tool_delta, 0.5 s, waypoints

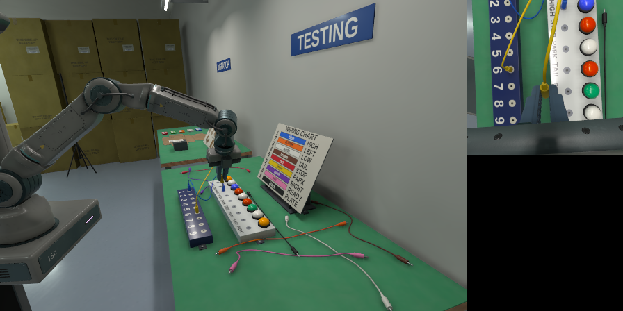R -62 329 863, -14 92 35, 94 2 33, 10. Base. Camera 514, -2 28 96, 100 6 0

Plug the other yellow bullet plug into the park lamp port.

R556550575500542498490 B500500500
